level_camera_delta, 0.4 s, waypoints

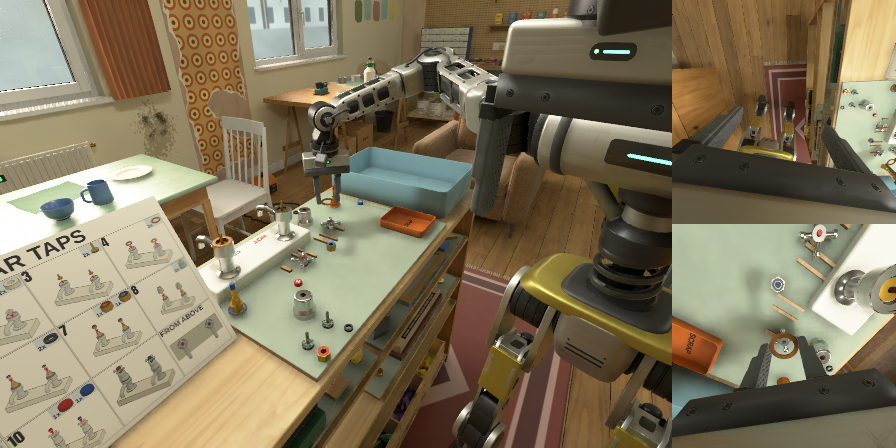R -35 392 817, 0 100 0, -99 0 -16, 38. L 151 123 202, 0 100 0, -63 0 78, 110. Base. Camera 513, -2 50 87, 100 4 0

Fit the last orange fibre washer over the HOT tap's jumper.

R425449458500500500494 L500500500 B500500500
